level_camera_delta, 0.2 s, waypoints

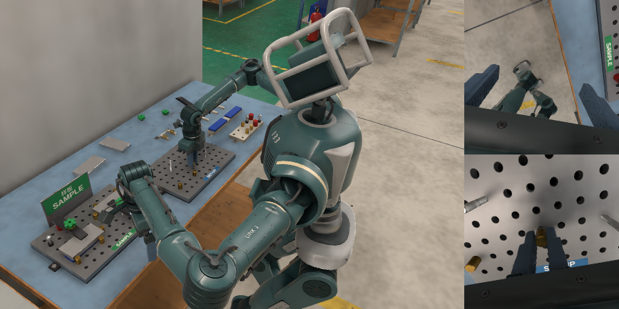R -111 888 1134, 1 100 1, 51 -1 86, 15. L -187 746 629, 0 100 0, -46 0 89, 110. Base. Camera 941, 3 60 80, 100 -5 0

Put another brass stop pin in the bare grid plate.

R501505500500500500485 L500500500500500500500 B500500500
